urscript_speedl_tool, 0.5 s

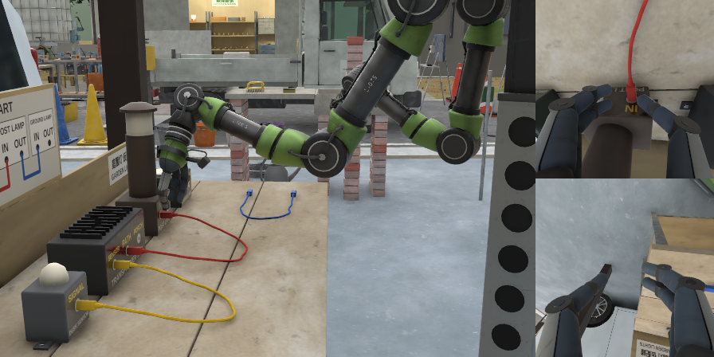R 210 339 1929, -25 95 21, 1 22 -98, 46, tips 0 -32 146, 12 31 147, -12 31 147. L -234 389 1401, -14 98 17, -30 12 -94, 34, tips 0 26 145, 12 -26 146, -12 -25 147. Base. Camera 1290, 0 23 97, 100 1 0

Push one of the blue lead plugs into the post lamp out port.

speedl(in_tool([0.001, 0.000, -0.001, 0.00, 0.00, 0.00]), a=5) # right
rq_move(161) # right
set_thumb([0.000, 0.000, 0.000]) # right
set_index([0.000, 0.000, 0.000]) # right
set_middle([0.000, 0.000, 0.000]) # right
speedl(in_tool([-0.030, -0.241, -0.017, -0.13, -0.22, 0.85]), a=5) # left
rq_move(161) # left
set_thumb([0.000, 0.000, 0.000]) # left
set_index([0.000, 0.003, 0.000]) # left
set_middle([0.000, 0.000, 0.000]) # left
set_base([0.000, 0.000, 0.000])
